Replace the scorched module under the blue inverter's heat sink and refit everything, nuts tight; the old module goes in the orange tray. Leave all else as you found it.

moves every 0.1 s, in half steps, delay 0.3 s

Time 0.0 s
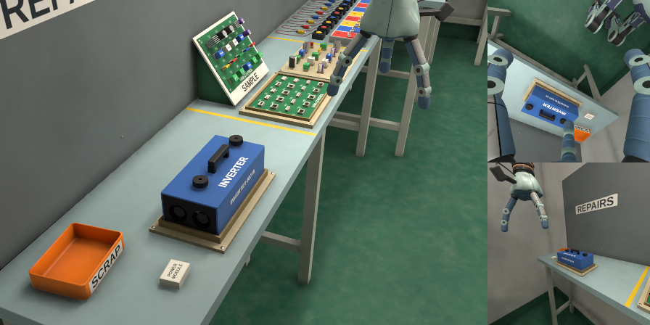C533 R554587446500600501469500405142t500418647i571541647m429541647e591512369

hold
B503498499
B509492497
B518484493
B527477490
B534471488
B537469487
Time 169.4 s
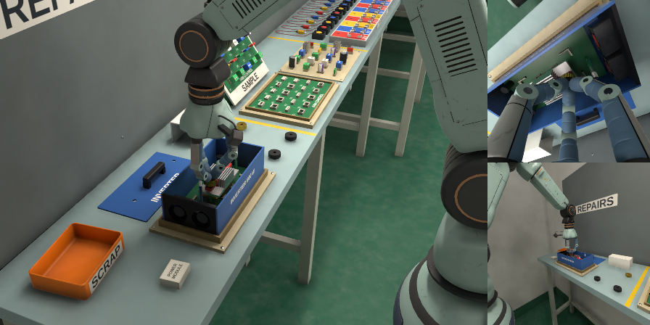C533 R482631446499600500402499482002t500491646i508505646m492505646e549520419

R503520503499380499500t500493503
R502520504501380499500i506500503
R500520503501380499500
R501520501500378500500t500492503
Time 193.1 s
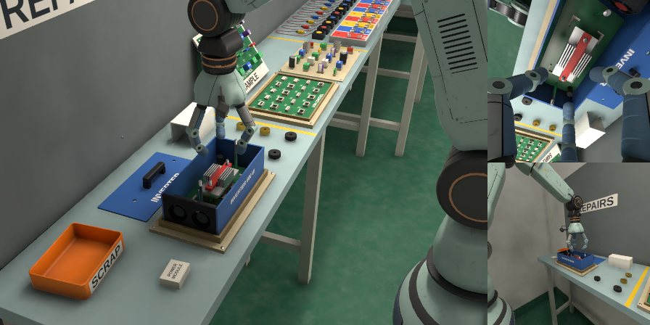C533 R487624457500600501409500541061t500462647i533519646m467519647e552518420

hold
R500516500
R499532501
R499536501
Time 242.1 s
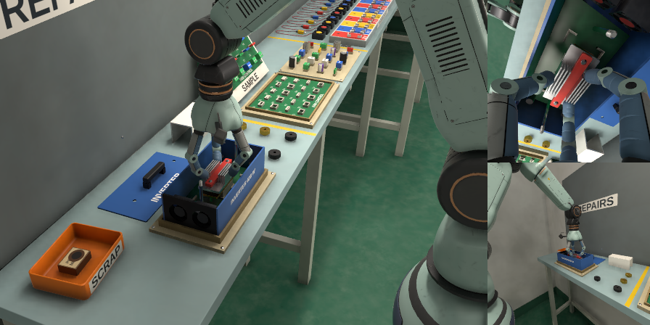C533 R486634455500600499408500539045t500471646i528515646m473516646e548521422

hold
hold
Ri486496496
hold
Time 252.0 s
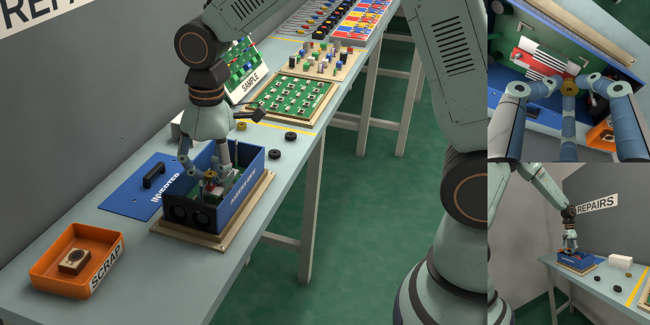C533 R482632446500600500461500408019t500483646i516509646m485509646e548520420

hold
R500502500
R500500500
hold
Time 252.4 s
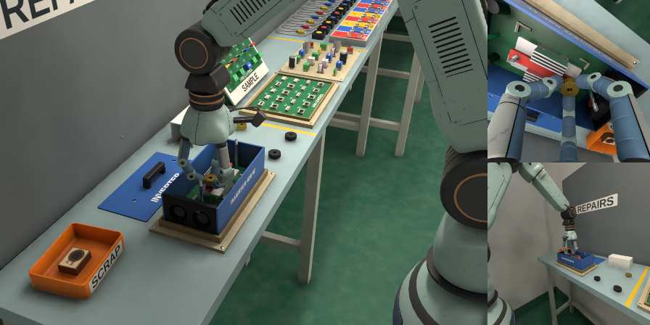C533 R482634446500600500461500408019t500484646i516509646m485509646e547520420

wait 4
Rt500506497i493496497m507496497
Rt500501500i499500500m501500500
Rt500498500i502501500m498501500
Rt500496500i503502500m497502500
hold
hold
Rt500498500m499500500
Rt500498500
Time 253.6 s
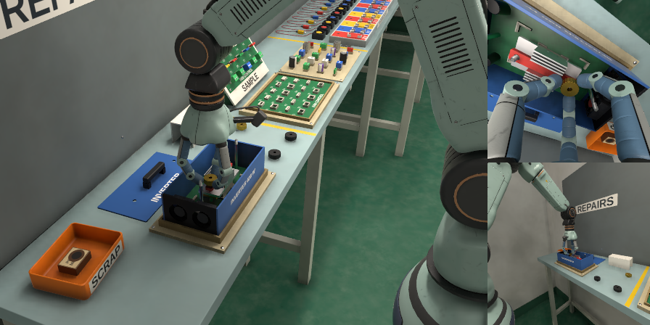C533 R482634446500600500461500408025t500481646i518511646m482511646e547520420

R500492500m499500500
R499474499
R500470497500492500500t500504500i497498500m503498500
R499484499500476500500
R499496499500464500500t500504500
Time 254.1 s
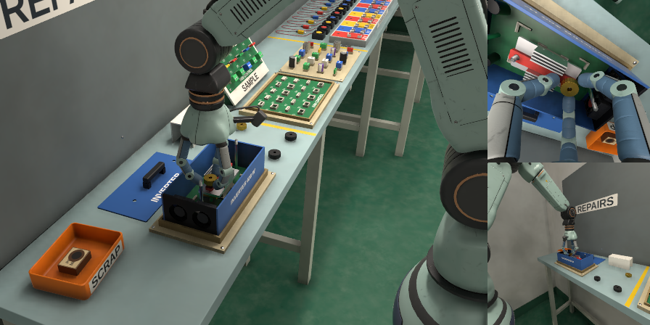C533 R482633446500600500461500408028t500478646i519512646m481511646e548520420

R500500500500458500500t500504500i497498500m503498500
R500500500500452500500t500504500i497498500m503498500
R500500500500444500500t500504500i497498500m503498500
R500500500500438500500t500504500i497498500m504498500
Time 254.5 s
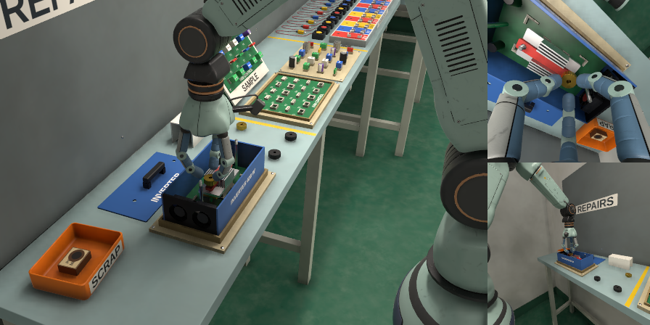C533 R482629446500600500476500403022t500482646i517510646m483510646e549519419

R500500500500436500500t500504500i497498500
R500500500500436500500t500504500i497498500m504498500
R500500500499434501500i496498500m504498500
R500500500499438501500i499499499m501499499
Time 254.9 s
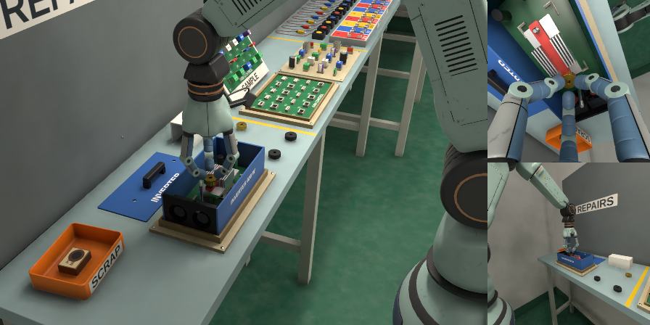C533 R482629446500600500517500401014t500486646i514508646m487508646e549519419

R500500500500448500500t500505498i494496497m506497497
R500502500500456500500t500501499i499499499m501499499
R500510500500460500500t500504498i494497498m506497498
R500516500500482500500t500507496i491495495m509495495
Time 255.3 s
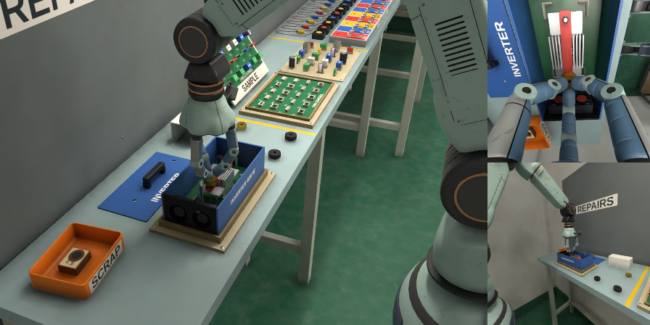C533 R482629446500600500561500420006t500490646i510506646m491506646e550519419

R500518500500524500500t500509496i489494494m511493494
R500516500500566500500t500505498i493496496m508495496
R503516500500598497500t500507497i491494494m509494494
R503516500500616497500
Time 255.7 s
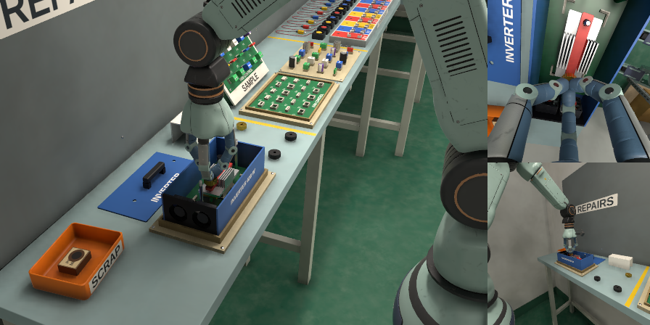C533 R482631446500600500579500439000t500493645i507504645m494504645e549520419

R501516499499622499500
R503516497500620500500t500506497
R503516497500620497500
R503516497499622499500
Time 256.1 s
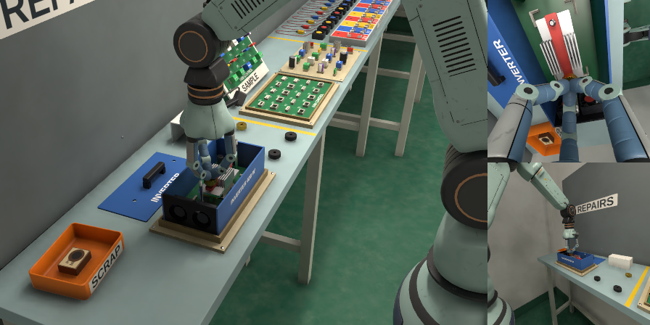C533 R482631446500600500526501404000t500494644i507504644m495504644e548520419

R503516497499620499500
R501516496499620499500
R500516497499622499500
R500516497499622499500
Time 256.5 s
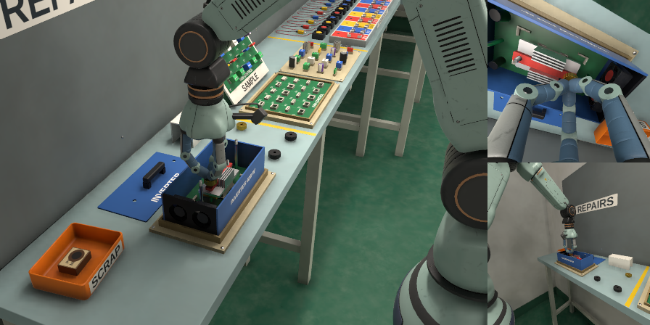C533 R482631447499600501442500419000t500494644i506504644m495504644e549520419

R498516496500620500500
R498516496500620500500
R497516497500620500500
R497516497500622500500
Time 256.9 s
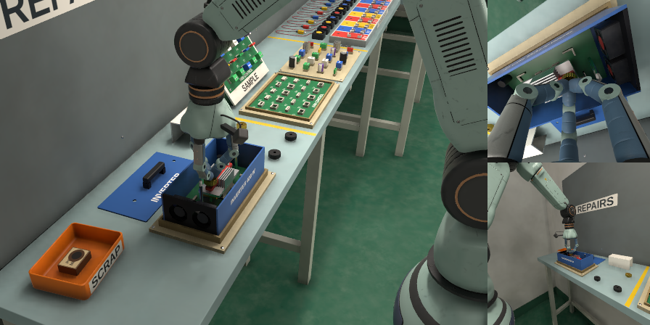C533 R483631447500600500400500494000t500494644i506504644m494504644e548520419

R497516497500622500500
R496516499500620500500
R497516500500620500500
R496516502501622501500
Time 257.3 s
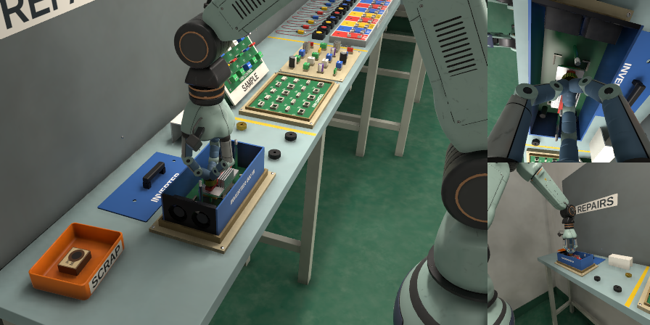C533 R483631446500600500432500574000t500494644i506504644m494504644e548520419

R496516502503622500500
R497516503501622499500
R497516503500620500500
R497516503501620499500
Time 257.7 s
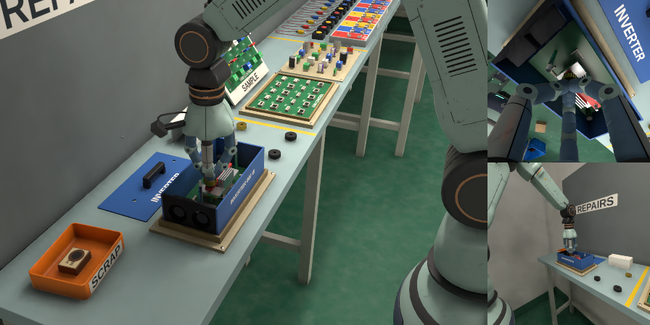C533 R483631446500600500514500599000t500494644i506504644m494504644e548520419

R499516504501620499500
R500516503501612499500
R502516504501592499500
R502516504501566499500
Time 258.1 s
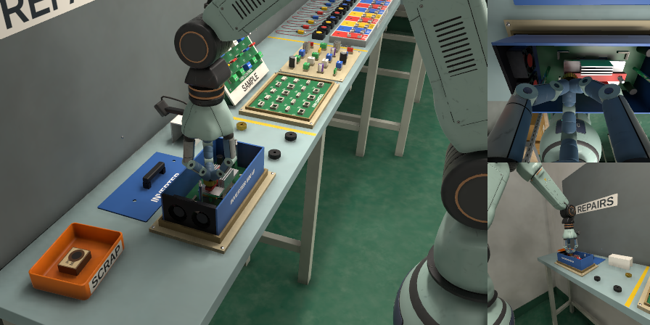C533 R482631445500600500586500551000t500494644i506504644m494504644e548520419

R502516504501534499500
hold
hold
hold
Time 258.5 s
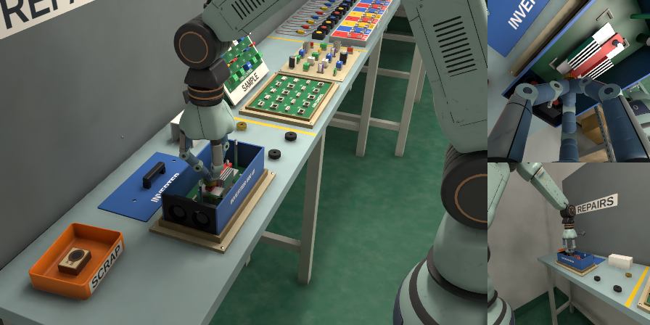C533 R482631446499600500599501487000t500494644i506504644m494504644e548520419

R503502503t500505498i492495495m508495495
R503490503500496497500t500501500i497498498m503498498
R501488501499472499500t500495502i503502502m497501502
R500492500500442500500t500497502i504502502m496502502
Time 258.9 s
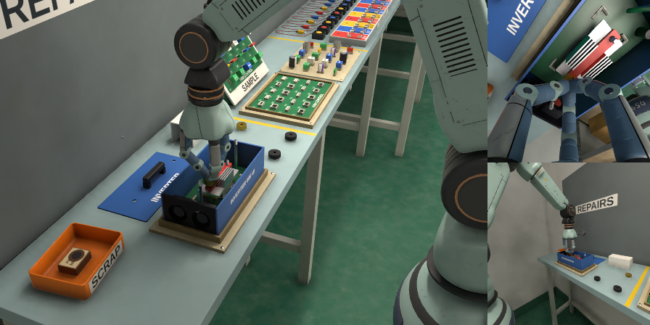C533 R482631446499600500598501482000t500494644i506504644m494504644e548520419

R500498500500412500500t500501500i499499500m501499500
R500500500500392500500t500499501i502501501m498501501
R500500500500384500500t500503498i496498498m504498498
R500498500499384501500t500499500i502501501m498501501
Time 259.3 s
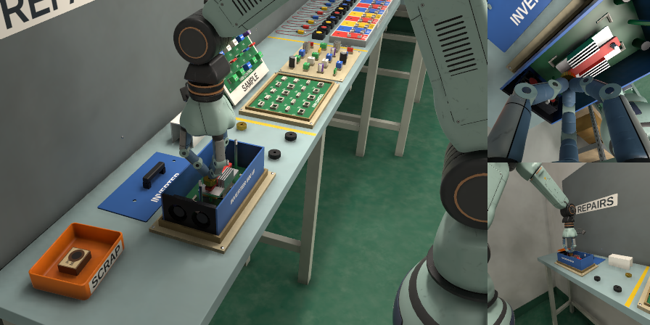C533 R482630446500600500600500505003t500490646i508505645m492505645e549519419

R500500500497382500500t500503498i496498498m504498498
R500500500499382499500t500507497i492496496m508495496
R500500500500382500500t500510495i489494493m511493493
R500500500499382501500t500506498i493496496m507496496
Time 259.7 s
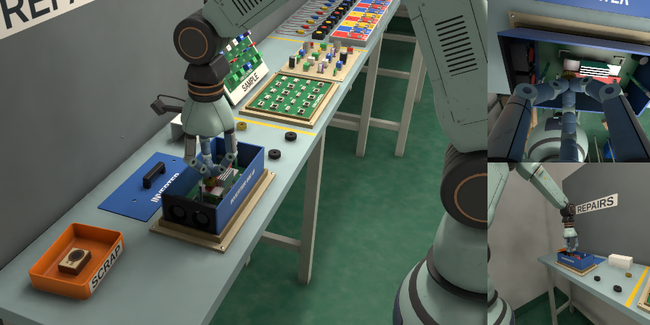C533 R482629446500600500563500577002t500491645i508504645m493504645e550519419

R500500500499380501500t500497502i502501502m497501502
R500500500500382500500
R500500500500384500500
R500500500500382500500
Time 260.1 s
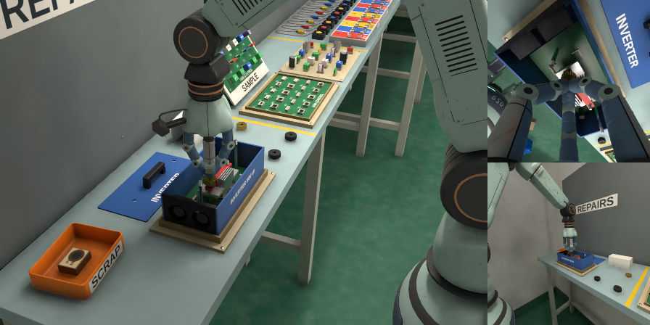C533 R482629446500600500480500598000t500493645i506504644m494504645e550519419

R500500500500382500500
R500500500499382499500
R500502500499382499500
R499502501500382500500
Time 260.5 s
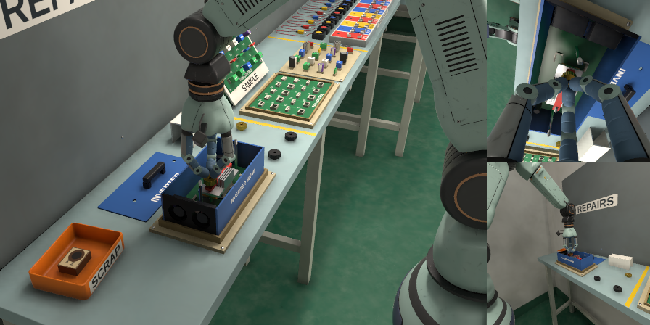C533 R482629446500600500411500546004t500490647i508505646m491505646e550519419

R500500500500382500500
R500500500500382500500
R500500500499382501500
R500500500497382500500
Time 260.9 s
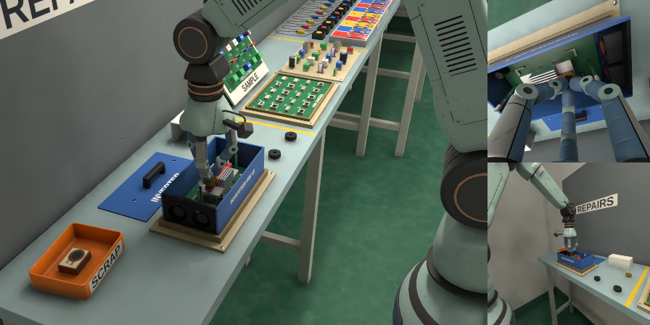C533 R482630446500600500408500460004t500490647i508505646m491505647e549519419

R500500500500382500500
R500500500500382500500
R500500500500382500500
R500502500500386500500
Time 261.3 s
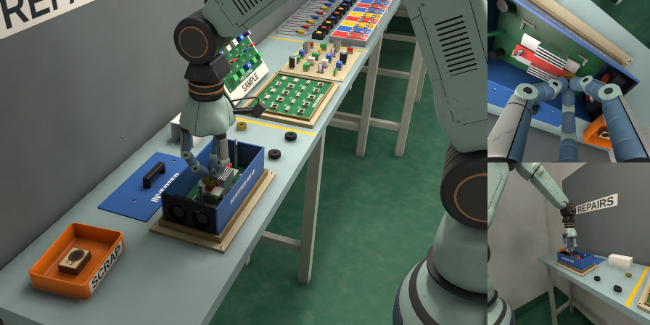C533 R482629446500600500473500404004t500490647i508505646m491505647e549519419

R500508500500402500500
R500514500500430500500
R500516500500486500500
R501518499500544500500
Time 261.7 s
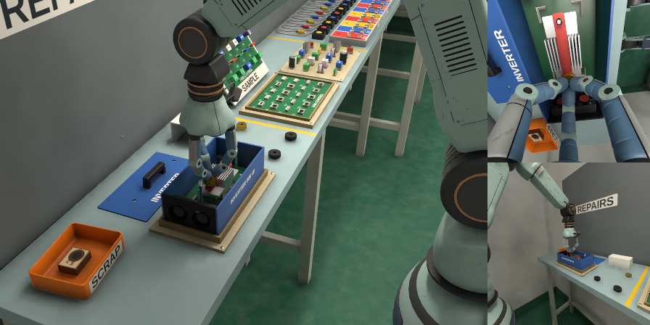C533 R482630446500600500557500418004t500490647i508505646m491505647e549519419

R501520499500586500500
R501520499499610499500t500498501i501501501
R501520499499620499500m498500501
R501518499499620499500t500497502
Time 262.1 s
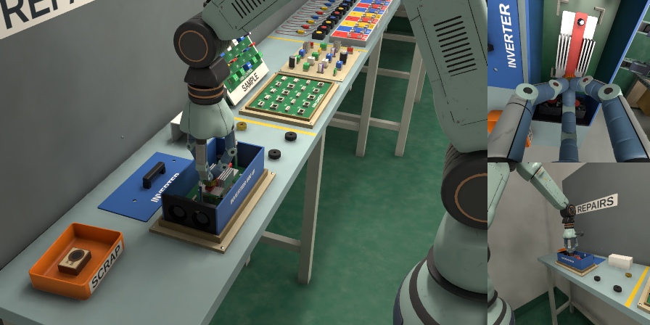C533 R482631446499600501569501427002t500491646i508504646m492505646e549520419

R501518499499620499500m498501502
R501518499500622497500i502502502m497501502
R501518499500620497500t500496502
R501520499499620499500
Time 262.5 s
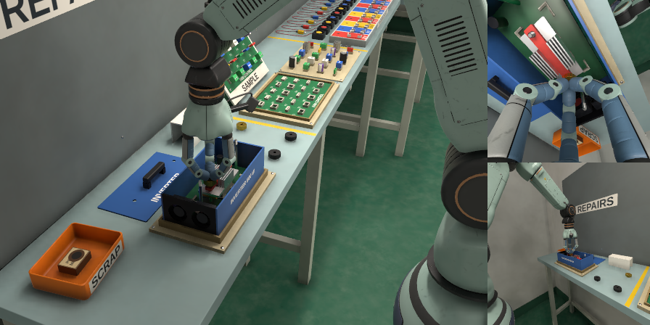C533 R482631446499600500491500400002t500491646i508504646m493505646e549520419

R500520500499620499500
R500520500499622499500m496501502
R500520500500622500500t500495503i503503503m496501503
R500518500500620500500
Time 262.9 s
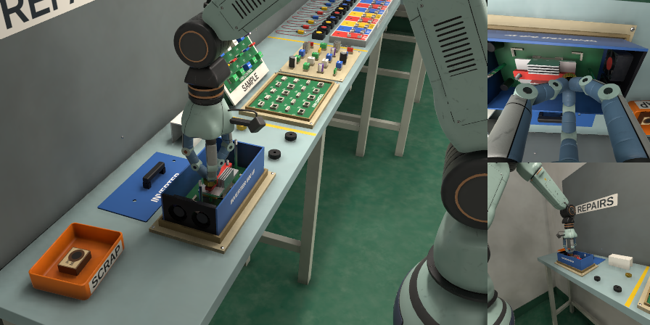C533 R482631446500600501417500444001t500491646i508504646m493505646e549520419

R500520500500620500500i503504503m495502503
R500520500499622499500
R500520500499622499500
R500520500501620499500t500495503i504505503m494503503
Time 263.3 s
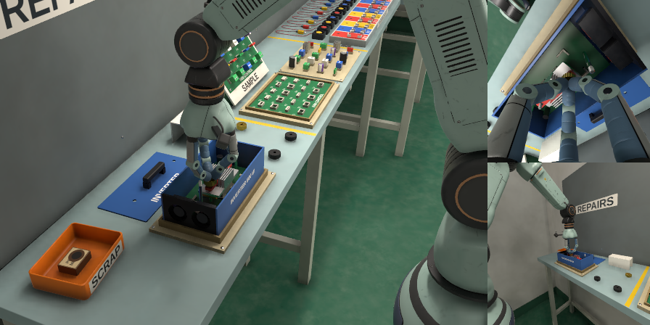C533 R482631446500600500404499529001t500491646i508503646m493504646e549520419

R500520500501622499500
R500520500500622500500t500494503
R500520500500622500500i505506503m493503503
R500520500501620499500
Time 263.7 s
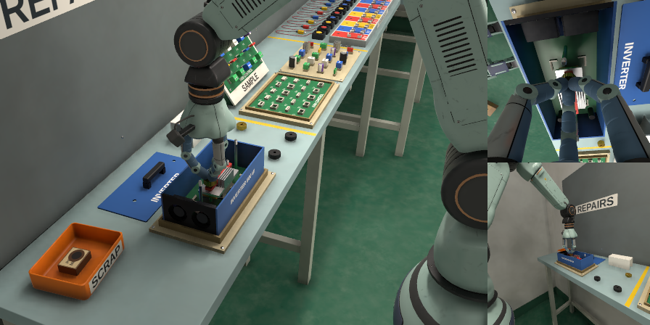C533 R482631446500600500462500592001t500491646i508503646m493504646e548520419

R500520500501622499500t500493503
R501520501501620499500
R501520501500620497500i506506503m493503503
R501520501499618499500
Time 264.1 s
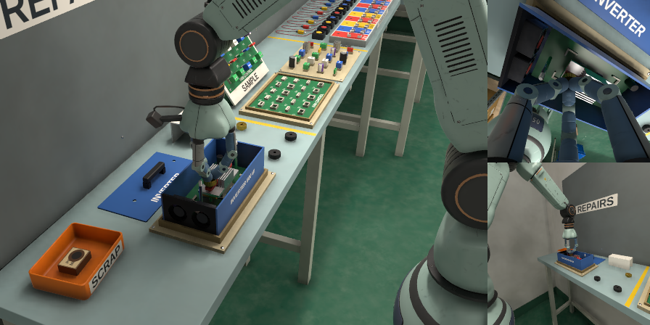C533 R482631446499600500548500588002t500491646i508504646m492505646e549520419

R501520501501602499500t500492503
R501520501501578499500t500492504i506506504m493503504
R500520500500546497500t500492504
hold
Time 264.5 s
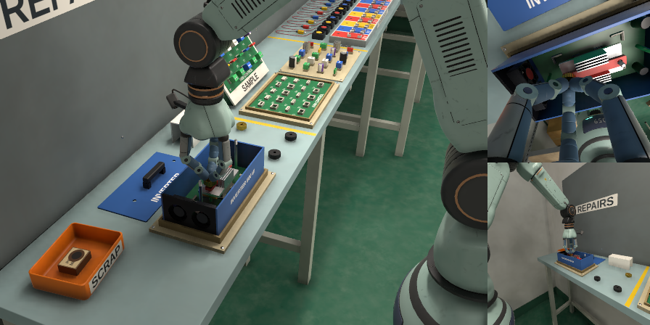C533 R482631446499600500598501519002t500491646i508505646m492505646e549520419

Rt500491504i506505504m492504504
Ri507505504
R503518500t500486504i511507504m488506504
R501506501t500485504i511508504
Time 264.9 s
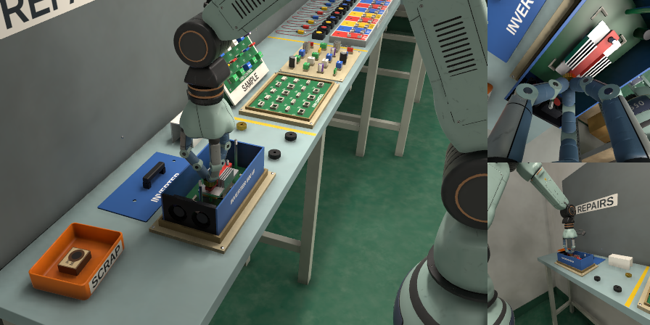C533 R482631446500600500599500483002t500491646i508505646m492505646e548520419

R500496500500498500500t500485503i512508503m487507503
R500494500500472500500t500498499i508505502
R501494499500442500500t500509497i496497498m504499498
R500496500500414500500t500512496i488492495m513494495
R500498500499394499500t500508499i491493498m510495498
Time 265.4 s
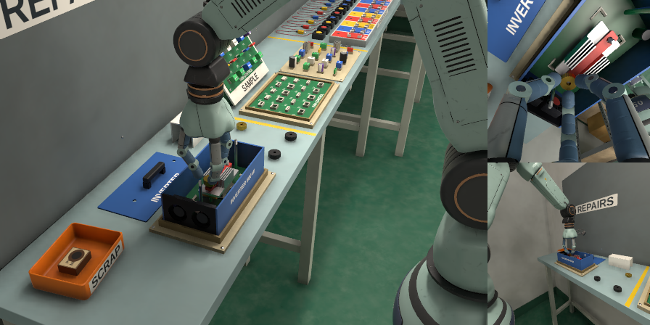C533 R482631446500600500599500484025t500478650i516511649m483509649e549520419

R500500500499384499500t500505500i495496499m506496499
R500500500499382501500t500503499i496497498m504497498
R500500500499382501500t500501500i499499500m501499500
R500500500500384500500
